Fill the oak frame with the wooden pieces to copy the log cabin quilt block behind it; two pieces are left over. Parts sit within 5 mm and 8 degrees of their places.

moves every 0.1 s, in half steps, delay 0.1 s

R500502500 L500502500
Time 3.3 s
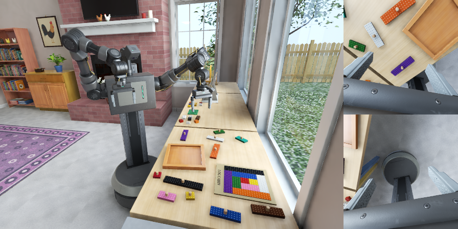C522 R428586511500600500406500465110e366492526 L547602517500600500406500466110e555525578

R500498500 L500498500
R500490500e500486500 L500488500e500486500
R498476500e500472500 L500476500e500472500
R498464500e500462500 L498464500e500460500
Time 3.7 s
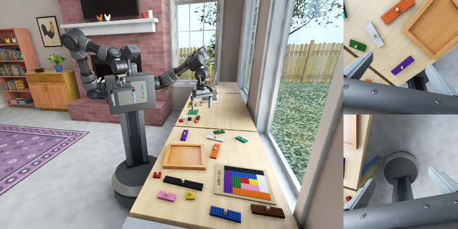C522 R428583511500600500406500465110e366489526 L547599517500600500406500466110e555522578

R498454500e497456503 L499454502e498454500
R500450500e497454505 L500448500e496450501
R500454502e499456504 L500454500e498454500
R500462500e500458502 L500462500e500458500
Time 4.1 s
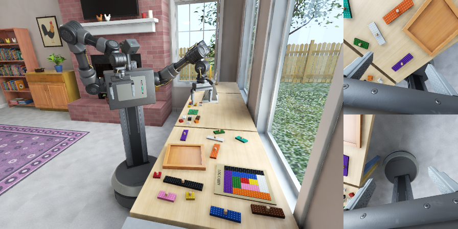C522 R428572511500600500406500465110e365480527 L547588517500600500406500466110e555512579

R500460500e500458502 L500460500e498458500
R500462500e500460500 L500462500e500458500
R500462500e500460500 L498462500e500458500
R500464500e500460500 L498464500e500460500
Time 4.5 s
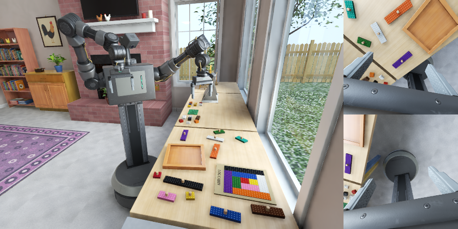C522 R428563511500600500406500465110e365471527 L547579517500600500406500466110e554503579

R500462500e498460500 L500462500e500458500
R500460500e498458500 L500460500e500458500
R500462500e500458500 L500462500e500458500
R498462500e500458500 L500464500e500458500
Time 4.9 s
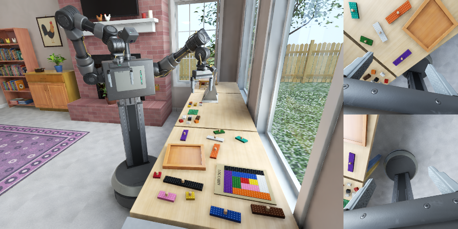C522 R428554511500600500406500465110e366462527 L547570517500600500406500466110e555494579

R498464500e500458500 L500464500e500460500
R500472500e503460495 L500470500e504464499
R500486500e503474495 L500484500e504478499
hold
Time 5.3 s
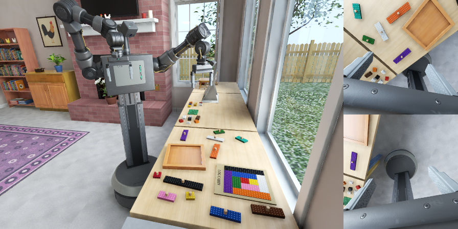C522 R428548511500600500406500465110e366454526 L547564517500600500406500466110e555487578

hold
R500500500
hold
hold
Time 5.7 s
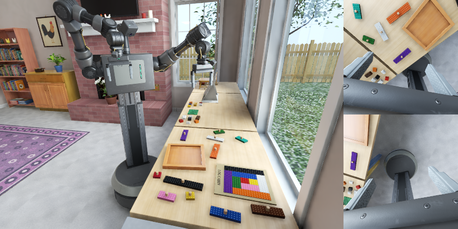C522 R428548511500600500406500465110e366454526 L547564517500600500406500466110e555487578

B499500497
B495500486
B490500469
L494500501 B485501453
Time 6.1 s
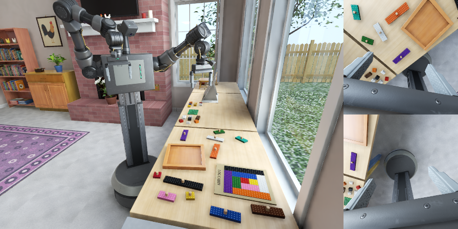C522 R424548513500600500405500469110e362454530 L543564513500600500405500470110e553487574

R491500504 B481501442
L492498500 B479501437
B479501437
B481501444
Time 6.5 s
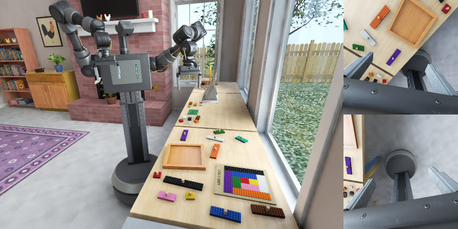C522 R403547522500600500401500488110e346454550 L520563500500600500401500488110e542487558

R504502499 B486501458
L506504500 B491500474
B498500490
R505502497 L506504499 B506500499
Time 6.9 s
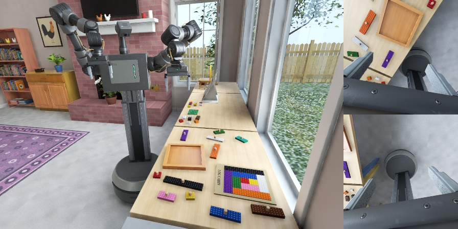C522 R394547528500600500400500496110e340454561 L509563496500600500400500497110e536487551

B515500501
L501504496 B523500501
B532500500
B540500500
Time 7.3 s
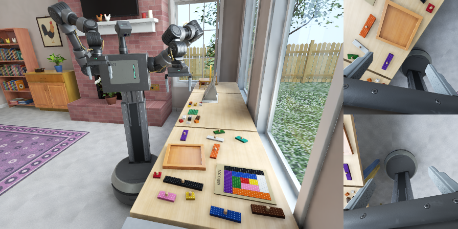C522 R395547518500600500400500496110e341454551 L510563487500600500400500496110e537487542

B548500500
B553500500
R501504496 B558500500
B563500500
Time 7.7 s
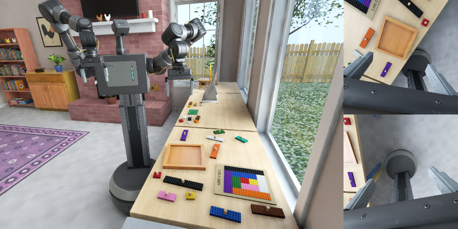C522 R396547495500600500400500496110e342454528 L511564464500600500400500496110e538487519

B567500500
B568500499
B569500499
B569500500
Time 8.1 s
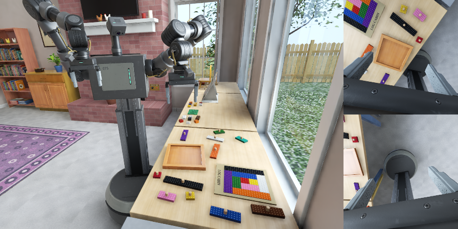C522 R397547465500600500400500496110e342454498 L512564434500600500400500497110e538487489

B567500500
B565500500
B561500500
B556500500
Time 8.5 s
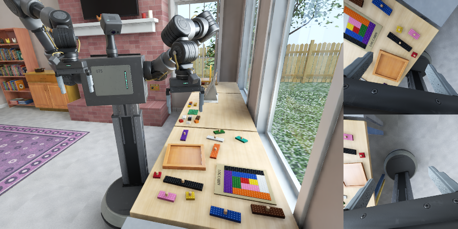C522 R398548436500600500400500496110e343454470 L513564405500600500400500497110e539487461

B550500499
B544500499
B536500500
B527500500
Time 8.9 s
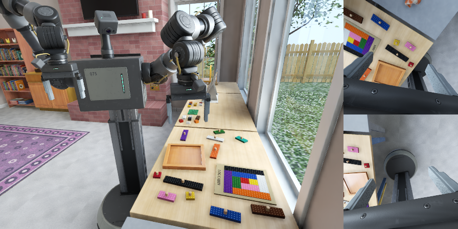C522 R398548416500600500400500496110e344454450 L513564385500600500400500497110e540487441

B519500500
B510500500
B503500502
B500500507
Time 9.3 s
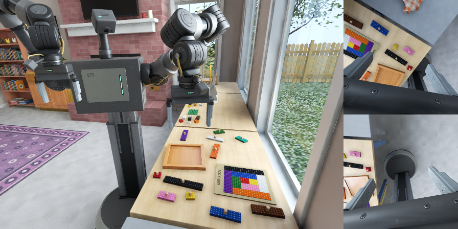C522 R399548411500600500400500496110e344454445 L513564380500600500400500497110e540487436

B499500516
B500500524
L504504499 B500500532
B500500539
